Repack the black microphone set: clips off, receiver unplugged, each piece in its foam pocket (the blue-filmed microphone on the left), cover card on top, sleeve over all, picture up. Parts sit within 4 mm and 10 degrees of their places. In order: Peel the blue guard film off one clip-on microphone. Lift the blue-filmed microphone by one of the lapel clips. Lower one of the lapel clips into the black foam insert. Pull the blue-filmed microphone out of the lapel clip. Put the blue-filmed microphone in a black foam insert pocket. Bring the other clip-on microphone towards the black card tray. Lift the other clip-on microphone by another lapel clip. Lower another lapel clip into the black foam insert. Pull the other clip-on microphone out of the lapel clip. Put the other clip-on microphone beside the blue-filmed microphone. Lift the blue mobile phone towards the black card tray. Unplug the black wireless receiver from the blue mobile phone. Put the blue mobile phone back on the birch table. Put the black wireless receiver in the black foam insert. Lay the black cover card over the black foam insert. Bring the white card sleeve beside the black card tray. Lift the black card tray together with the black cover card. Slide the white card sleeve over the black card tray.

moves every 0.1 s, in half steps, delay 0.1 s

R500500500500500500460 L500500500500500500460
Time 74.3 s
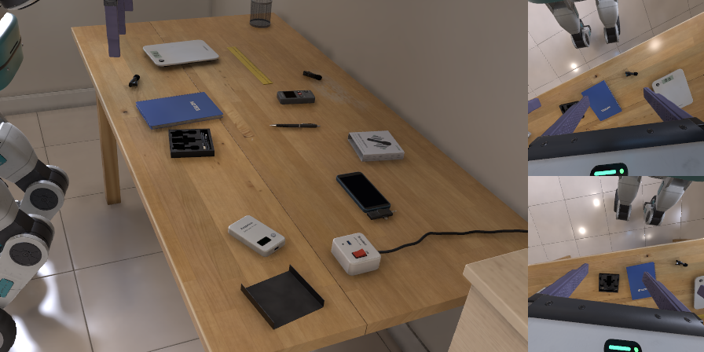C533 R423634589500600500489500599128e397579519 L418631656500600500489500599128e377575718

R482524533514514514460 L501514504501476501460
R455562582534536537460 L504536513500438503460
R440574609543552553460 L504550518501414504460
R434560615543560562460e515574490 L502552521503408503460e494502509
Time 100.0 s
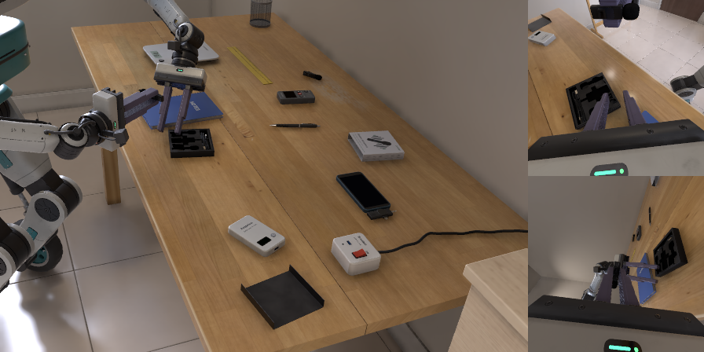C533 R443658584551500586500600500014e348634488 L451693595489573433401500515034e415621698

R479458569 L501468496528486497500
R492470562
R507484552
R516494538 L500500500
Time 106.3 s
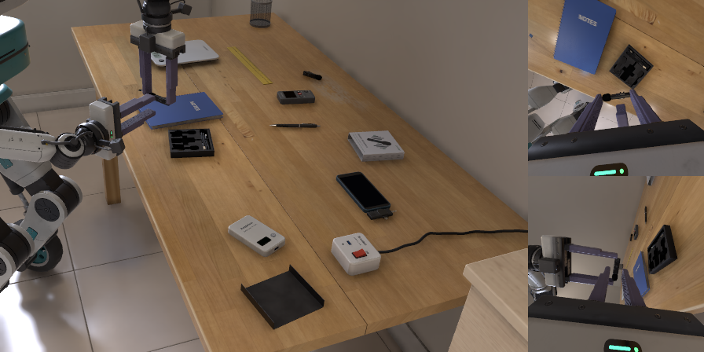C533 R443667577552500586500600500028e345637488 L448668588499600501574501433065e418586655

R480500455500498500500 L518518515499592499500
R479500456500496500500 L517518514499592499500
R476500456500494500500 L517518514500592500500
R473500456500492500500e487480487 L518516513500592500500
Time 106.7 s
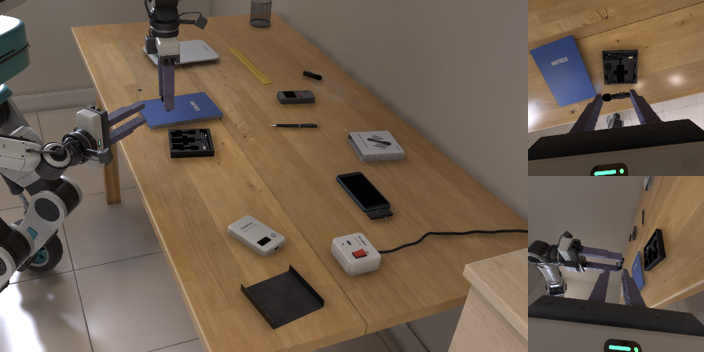C533 R439667568550500586500600500028e341635485 L451671591500600500522500402065e419590658

R473500456500490500503 L518518515500592500500
R473500459500488500500 L518518515500592500500
R470500459500486500500 L518518515500590500500
R469500461500486500500 L518518515500590500500
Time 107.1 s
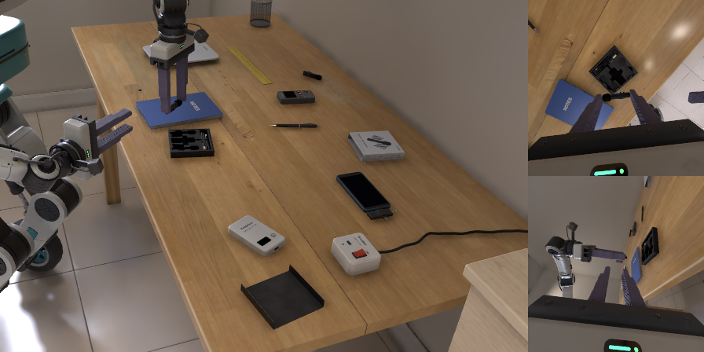C533 R433667558544500590500600500028e338632483 L455675595500600500453500412065e420595660

R469498461500488500500 L517520514499590501500e503514506
R469498461500488500500 L516530513500584500500
R469500458500486500500 L514540511500574500500
R470502459500486500500 L510550507500546500500
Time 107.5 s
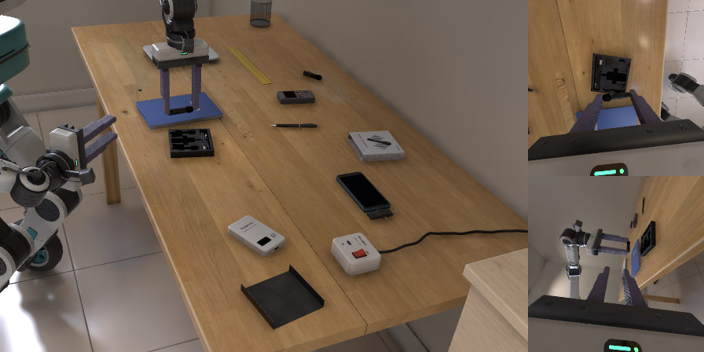C533 R425667548534500594500600500031e336630482 L459682598500600500406500467065e421601661

R471500463500488500500 L503554503499518499500
R481500479500492500500 L500534500
L500510500
R500500500
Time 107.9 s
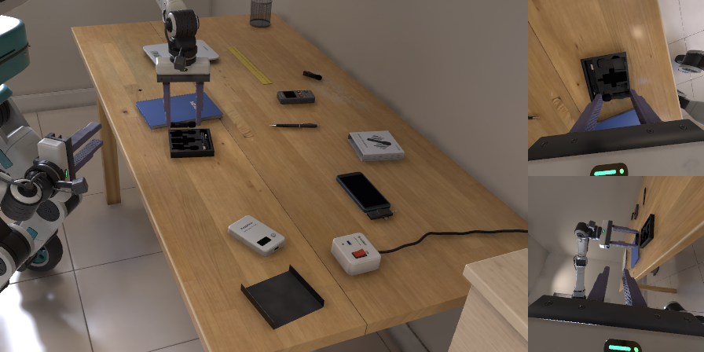C533 R420667541528500596500600500031e336629481 L460690599500600500402500481065e422605661

hold
hold
L499508499
L499514499
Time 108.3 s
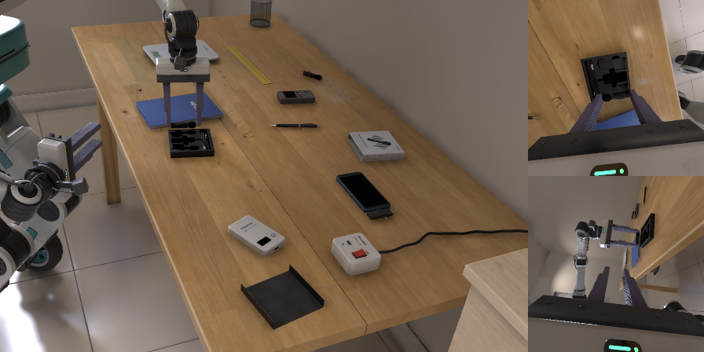C533 R420667541527500596500600500031e336629482 L460691599500600500402500481065e422605661

L500516500
L500514500
L500512500
L500512500
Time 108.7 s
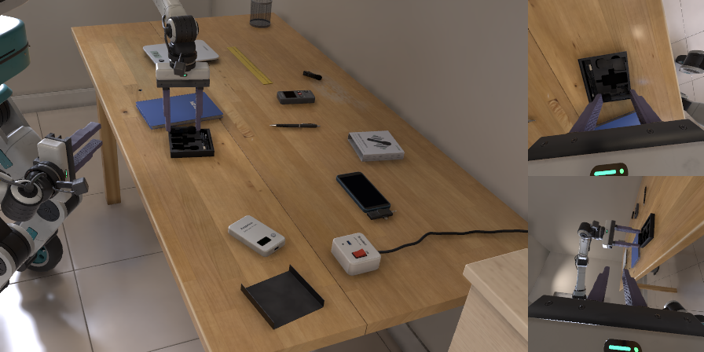C533 R420667541527500596500600500031e336629482 L460694599500600500402500481065e422607661

L500512500
L500514500
hold
hold
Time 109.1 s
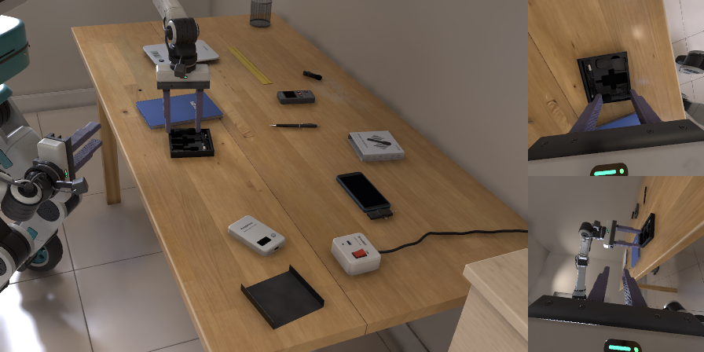C533 R420667541527500596500600500031e336629482 L460695599500600500402500481065e422608660

hold
hold
L500498500
L500488500
L500484503
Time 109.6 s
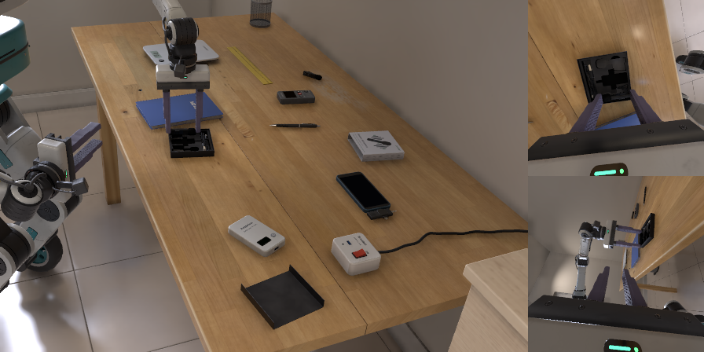C533 R420667541527500596500600500031e336629482 L460695598500600500402500481065e422608660

L500488503
L501498501
R500500500 L500508500
L500512500
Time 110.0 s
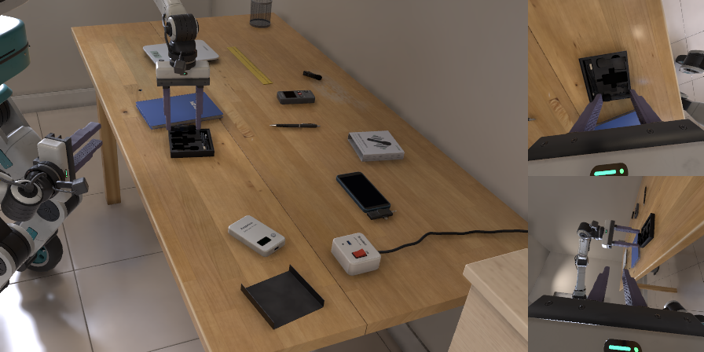C533 R420667541527500596500600500031e336629482 L460693599500600500402500481065e422607661

L500512500
L500512500
L500514500
hold
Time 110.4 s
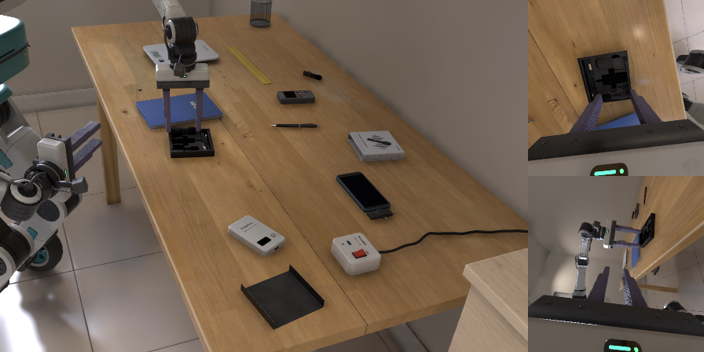C533 R420667541527500596500600500031e336629482 L460695599501600500402501481065e422608661

hold
hold
hold
L497498500
L499488499
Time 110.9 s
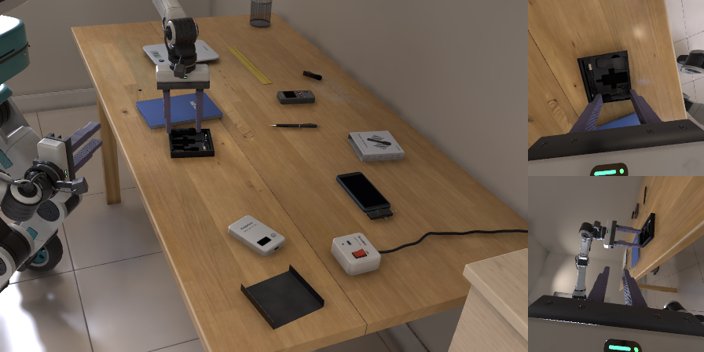C533 R420667541527500596500600500031e336629482 L460695599501600500402501481065e422608661

L499486499
L501488499
L501500499
L501508499
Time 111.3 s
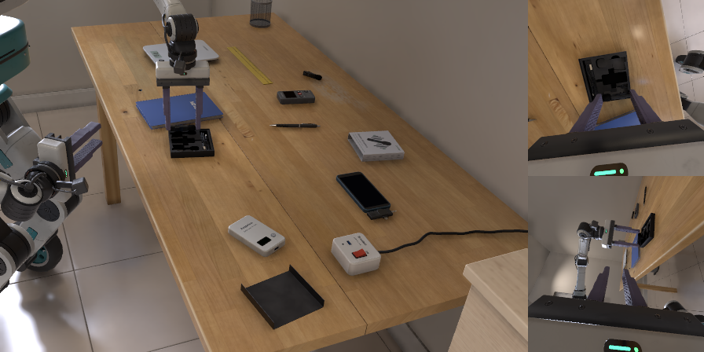C533 R420667541527500596500600500031e336629482 L460693599500600500402500481065e422607661

L501512499
L500512500
L499512499
L499510499
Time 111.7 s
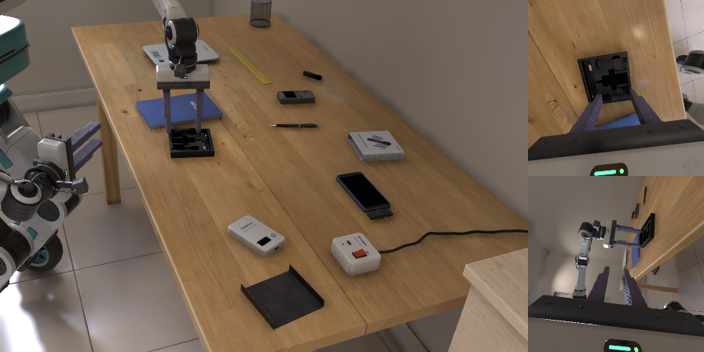C533 R420667541527500596500600500031e336629482 L460695598500600500402500481065e422608660

hold
hold
L500500500500500500513
hold
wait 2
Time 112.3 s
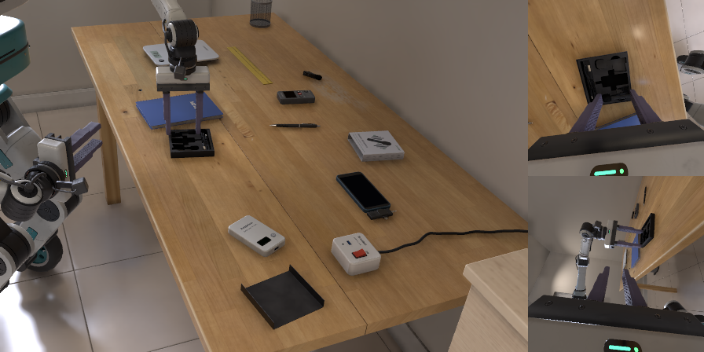C533 R420667541527500596500600500031e336629482 L460696598500600500402500481066e422608660

hold
hold
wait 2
L500476500
L500454506499496499500
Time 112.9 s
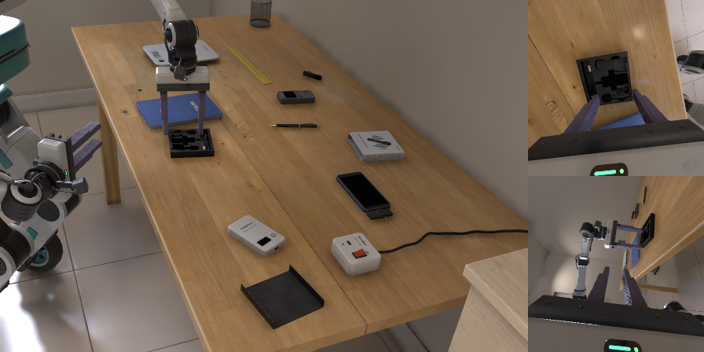C533 R420667541527500596500600500031e336629482 L460694598500600500402500481078e422607660

L504446530496474487500
L507448558491450472506
L509460576488434463500
L506478585486426460500
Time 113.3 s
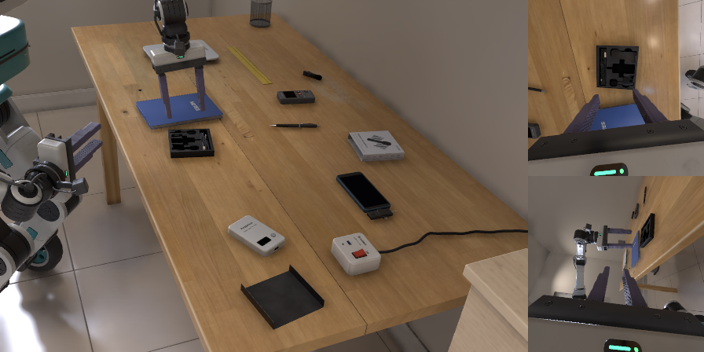C533 R420667541527500596500600500031e336629482 L461684607516599497411513456078e421599672

L505486589484422459500
L503484593484422459500
L505484598486420458500
L503484602486416455500
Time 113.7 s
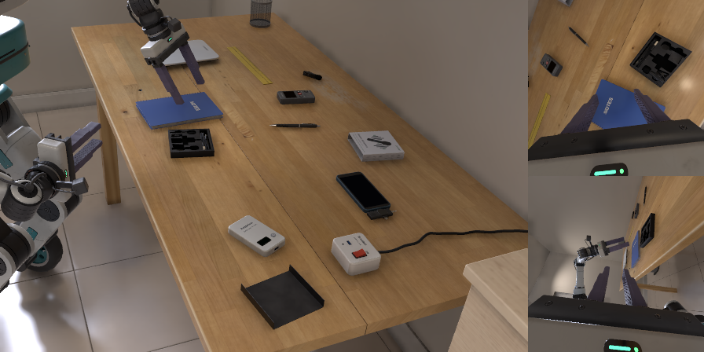C533 R420667541527500596500600500031e336629482 L462680630550586507466527410084e416592693

L504480607484414453500
L501480610483414452500
L499482612483412452500
L496482612486412452500
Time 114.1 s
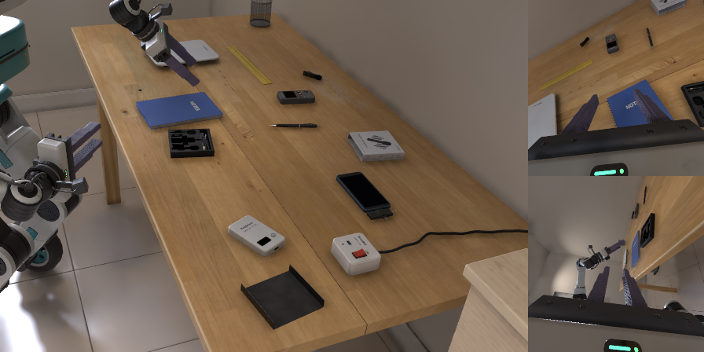C533 R420667541527500596500600500031e336629482 L462675654564568535537513408084e415597698

L492484591490428462500e506522494
L495492545496462482500e504508493
hold
hold
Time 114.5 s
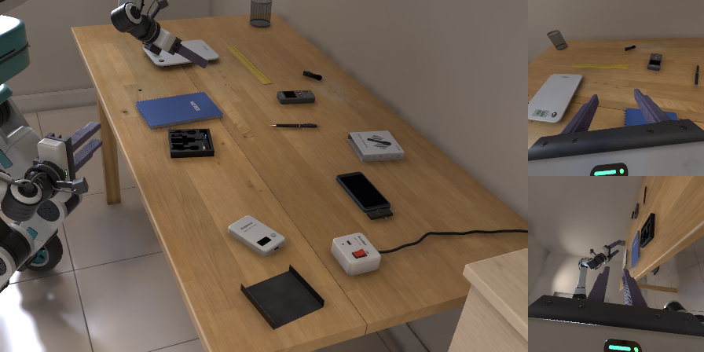C533 R420667541527500596500600500031e336629482 L461673666561559553566500425084e416600698

hold
hold
B500500499
B500500492
B500500478
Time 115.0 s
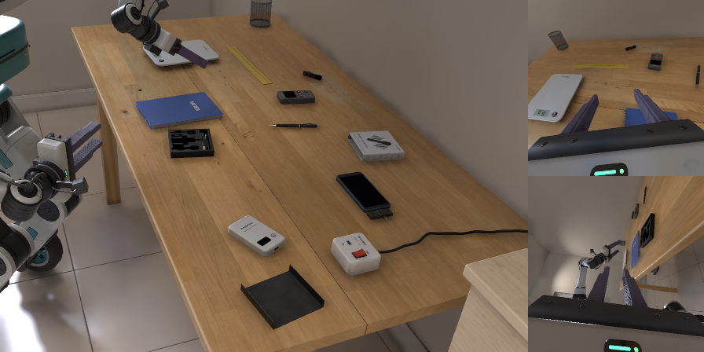C533 R420667541528500596500600500031e335629481 L461673666561559553565500424084e417600696

R499500499 B500500462
B500500448
R499500499 L501500499 B500500438
R499500499 B500500434
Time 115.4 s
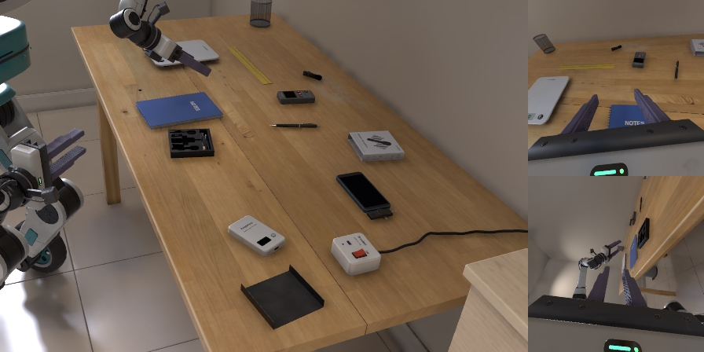C533 R409667528540500592500600500031e315629480 L467673646567559545555500417084e428600680

L500500497 B500500435
B500500440
R500500500 B500500449
L500500503 B500500462
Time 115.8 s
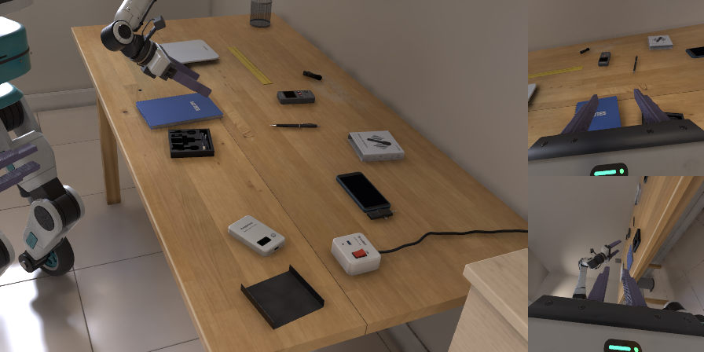C533 R393667513555500583500600500031e295629482 L470673619574559533540501408084e437600663

R501500501 B500500478
B502500492
R503500503 L500500503 B510500500
B523500501
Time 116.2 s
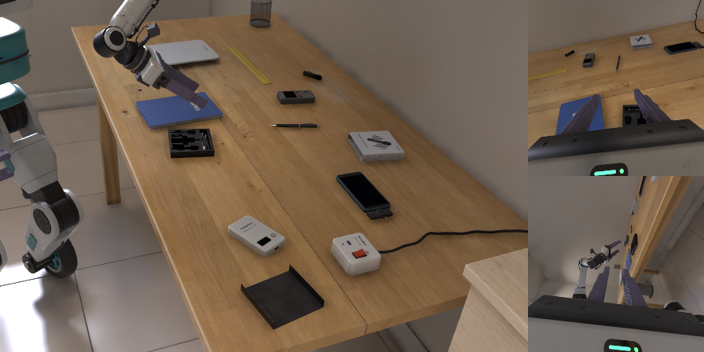C533 R385666507562500579500600500031e286629483 L471673607576559527533500405084e441600653

B536500500
L503502497500500500500 B547500500
B554500500
B559500500
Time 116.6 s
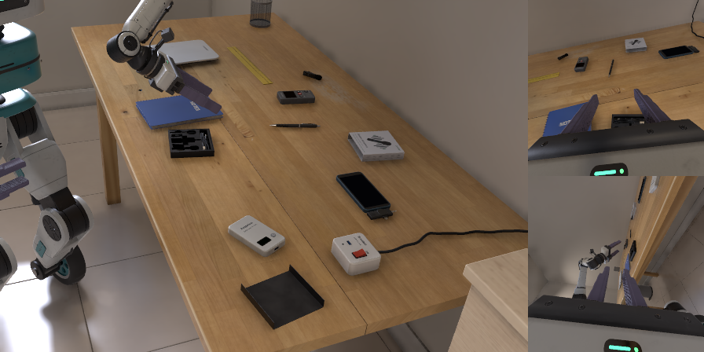C533 R399667497561500579500600500031e302629471 L484673597576559526533500405084e457600641

B561500499
B559500499
B554500500
B547500500
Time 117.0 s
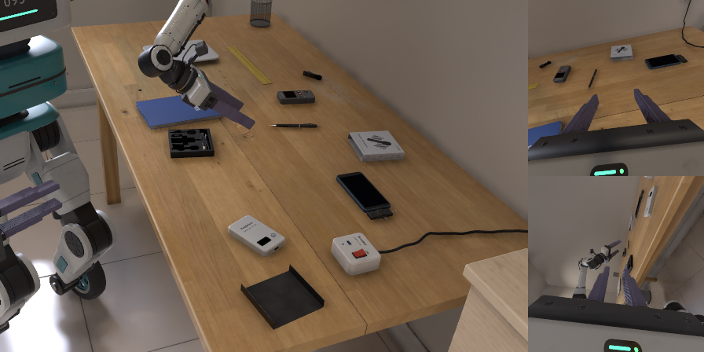C533 R418667482561500579500600500031e318629458 L503673582576559526532500405084e473600628

B537500500
B525500500
B511500500
B502500507
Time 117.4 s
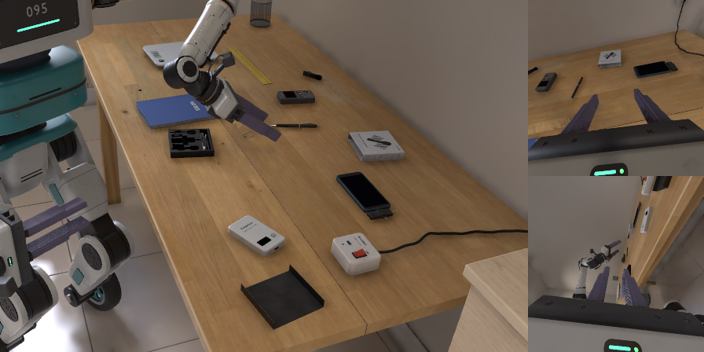C533 R432667471561500579500600500031e332629447 L517673571576559527533500405084e487600617

L499498501 B499500522
R501500501 L500502503 B499500540
R504500501 L501502504 B500500552
B501500557
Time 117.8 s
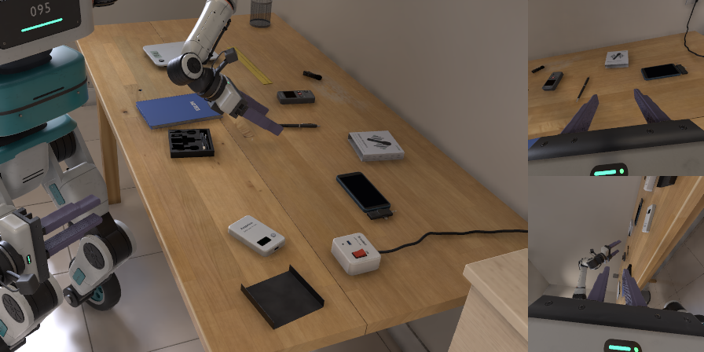C533 R438667476556500583500600500031e340629446 L517673582575559531539500408084e484600626

B501500552
B500500540
B500500523
L500500497
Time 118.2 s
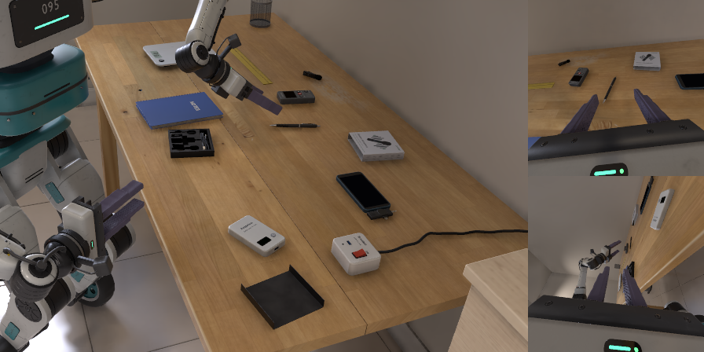C533 R454667490542500591500600500031e363629444 L514673607568559543553500415084e474600646

R499502496 L501500496
hold
hold
hold
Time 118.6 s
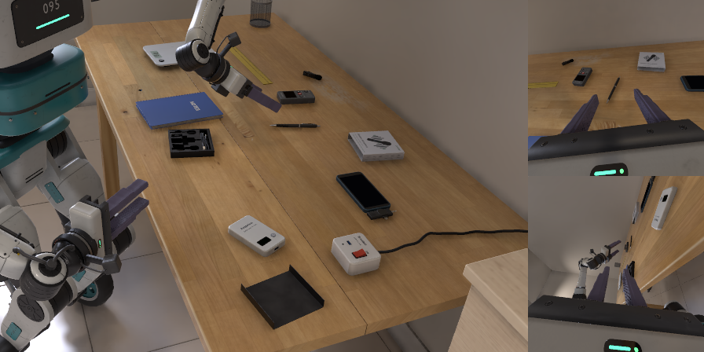C533 R454667490542500591500600500031e363629444 L514673607568559543553500415084e474600645

L519500549500494500500
L537502599500486500500
L543504619500484500500
L542502617500486500500e462500584
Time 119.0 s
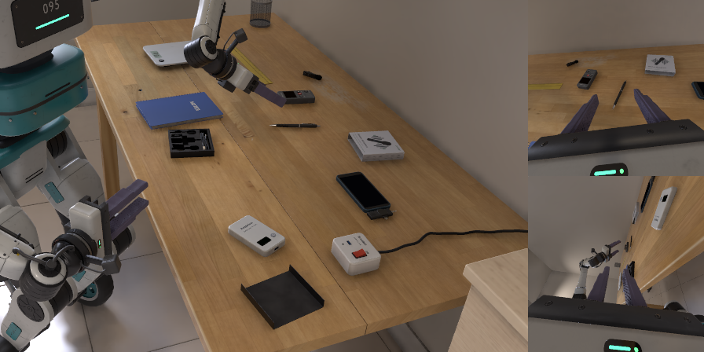C533 R454667490542500591500600500031e363629444 L519674621565559548559500419084e470601659

L542500614500486500500e461498574
L542502614500484500500
L542502614500484500500e459524564
L542500614501486499500e459524558
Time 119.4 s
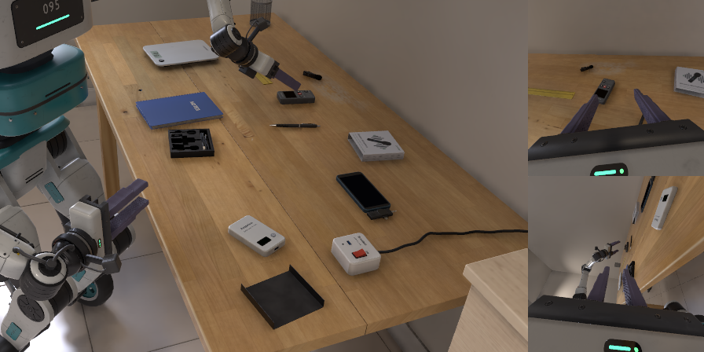C533 R454667490542500591500600500031e363629444 L529674647559559555568500427084e461603674

L540502616501486499500e465514544
L542502614501484499500e473504530
L542502614500484500500e479506524
L542500611499486499500e483506517
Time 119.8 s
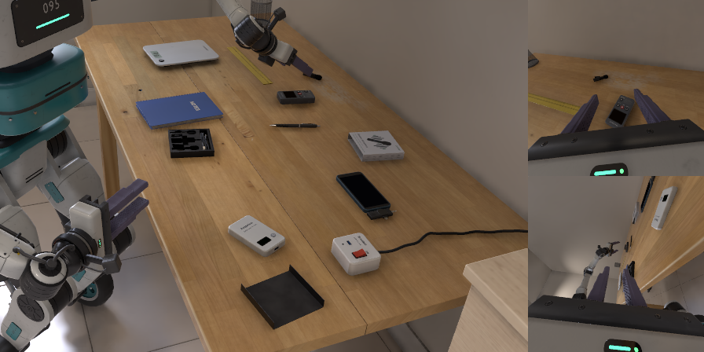C533 R454667490542500591500600500031e363629444 L538674673552559562576501435084e454605682

L540502613500486497500e490514513
L539504609501486499500e497514503
L535516599500488500500
L533526580500490500500
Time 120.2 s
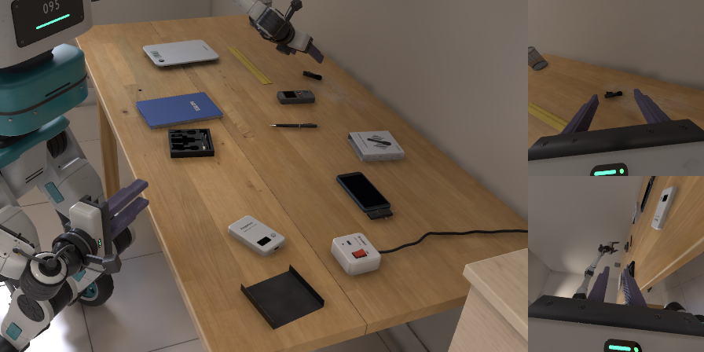C533 R454667490542500591500600500031e363629444 L546676698545559567583500444084e454607682

L522546547500494500500
L509558514
L503540500500500497500
L500514497
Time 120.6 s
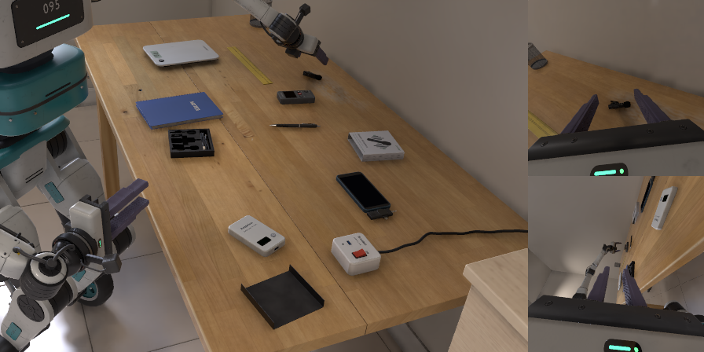C533 R454667490542500591500600500031e363629444 L550686707542559569585501448084e457611678

L500502497
hold
L501506499
L501532496
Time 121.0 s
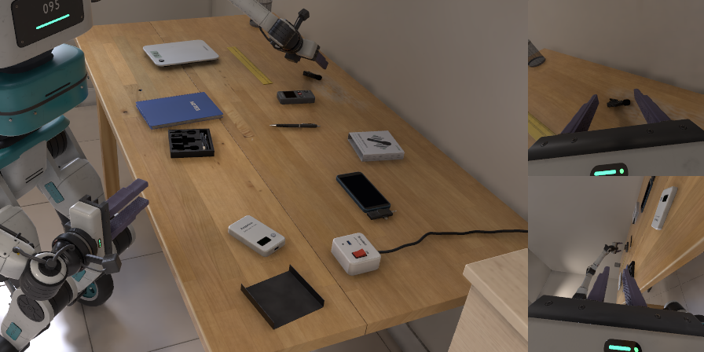C533 R454667490542500591500600500031e363629444 L550686707542559569585500448084e457611678

L503558494
L507552504
L510530515
L510516515
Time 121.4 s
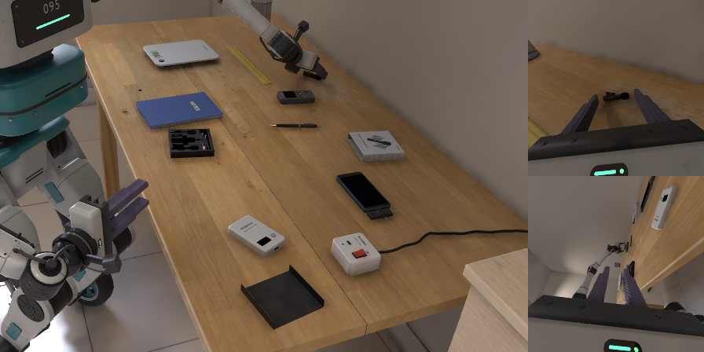C533 R454667490542500591500600500031e363629444 L551696708542558569585500448084e461616674

L507510510
L503504506
L501500501
hold
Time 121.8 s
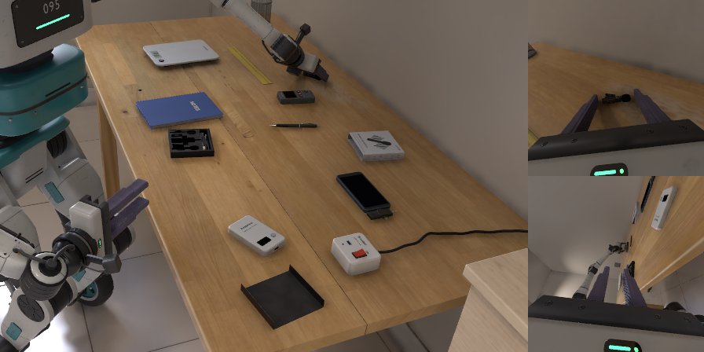C533 R454667490542500591500600500031e363629444 L552698710542559569585500448084e461617673

L500500500500500500476
hold
hold
hold
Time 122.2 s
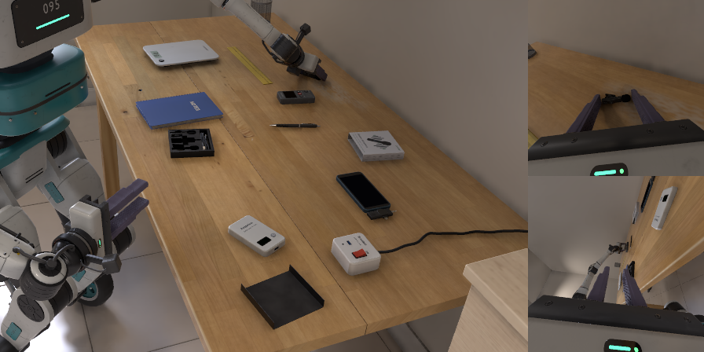C533 R454667490542500591500600500031e363629444 L552698710542559569585500448065e461617673

hold
hold
L500500500500500500494
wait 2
L500476500
L500448497
L494420483e485462527
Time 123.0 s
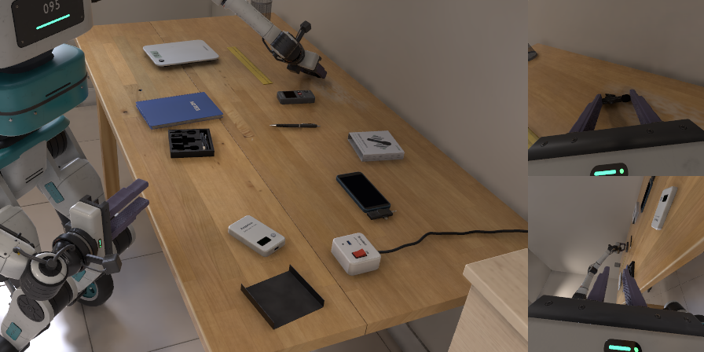C533 R454667490542500591500600500031e363629444 L552692710543559569585500448066e460614675

L487410462e479458530
L475436425501502501500e485472516
L467470394501504501500e499482499
L464488383
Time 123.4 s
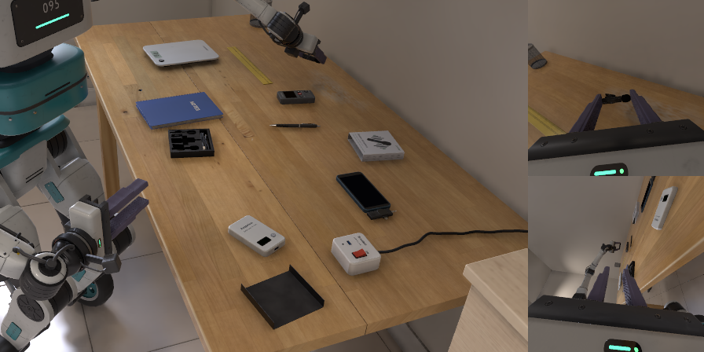C533 R454667490542500591500600500031e363629444 L547679694544559568584500446066e457607679

L461494380500502500500
L460496379499504501500
L460496379500504503500
L461498377501504501500e535494450
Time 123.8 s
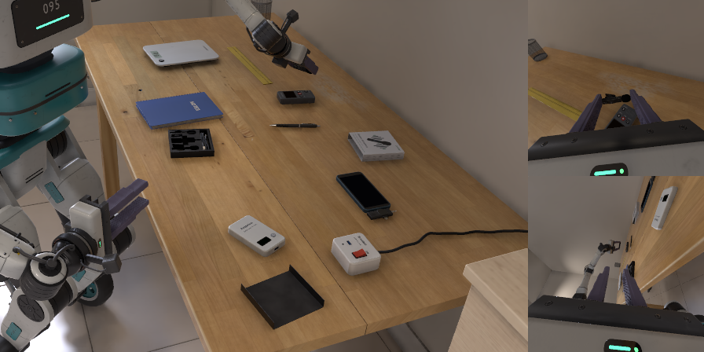C533 R454667490542500591500600500031e363630444 L539677668546559566582500443066e461607673

L461498377500504500500e539490438
L461496377500504500500
L461496380
L461496380499504501500
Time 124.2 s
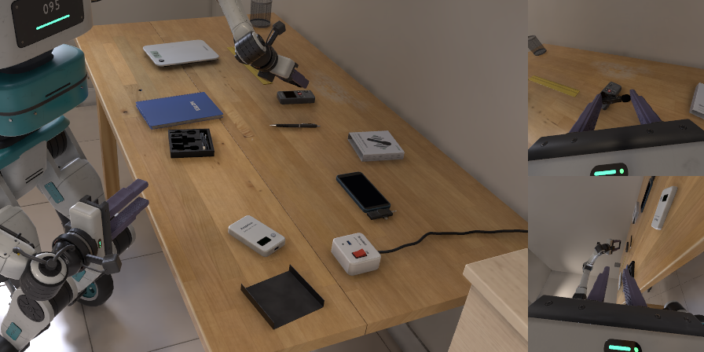C533 R454667490542500591500600500031e363630444 L531676640548558565581500441066e470606659

L461496380499504501500
L461496380500504500500
L462496379500504500500e521496402
L461496380500506500500e513480392
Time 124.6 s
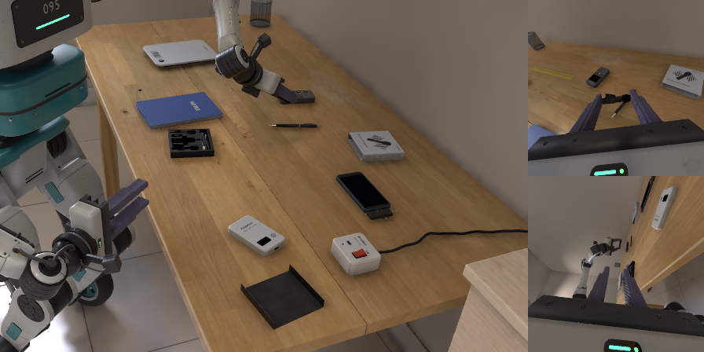C533 R454667490542500591500600500031e363630444 L522675613550559563578500438066e476606639

L461494380e504470385
L461494380499504501500e495478383
L464494389499504501500e487482394
L478496434e488488435
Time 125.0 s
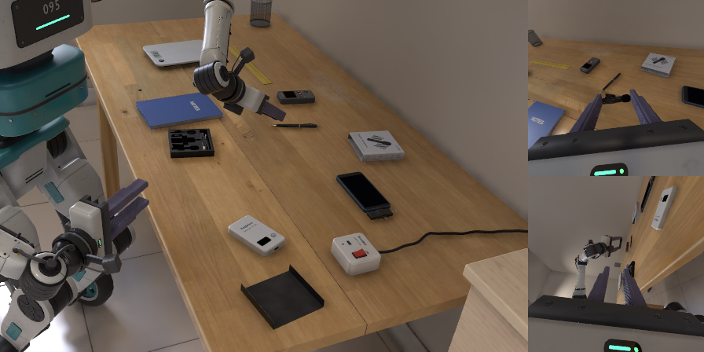C533 R454667490542500591500600500031e363629444 L514673587552559562577500436066e475601613

L496498479500502500500
hold
hold
L500500500 B500500499
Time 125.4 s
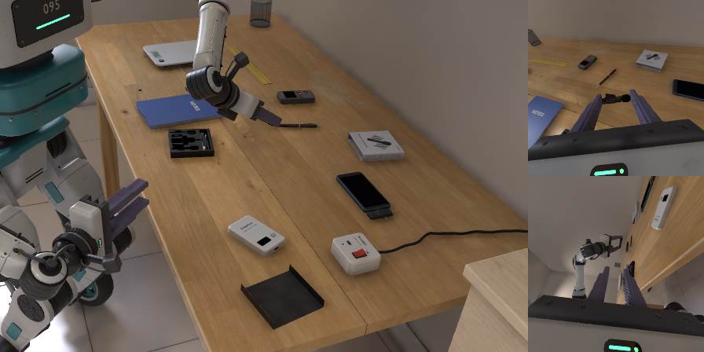C533 R454667490542500591500600500031e363630444 L513673585552559562576500435066e474601611

B500500490
B500500474
R497500497 L499500499 B500500458
L499500496 B500500445
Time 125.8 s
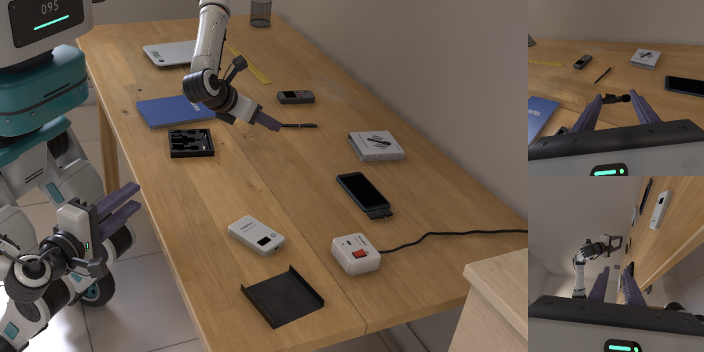C533 R448667483548500588500600500031e353629444 L513673574557559558571500430066e477601602

R499500499 B500500438
B500500438
B500500444
B500500454
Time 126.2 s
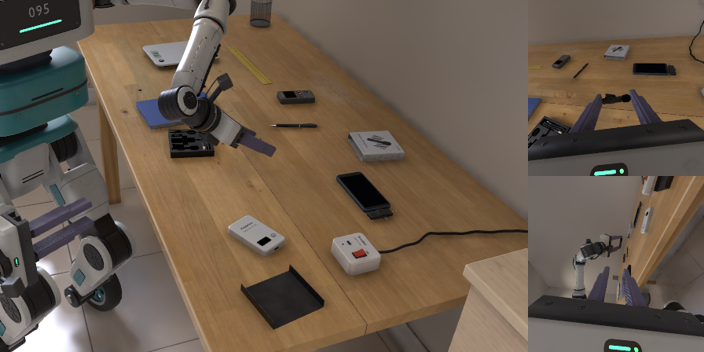C533 R428667469564500577500600500031e328629448 L510673545567559546557500418066e479601580

B500500469
R501500501 L501500501 B500500487
R503500503 L501500504 B500500502
B501500512
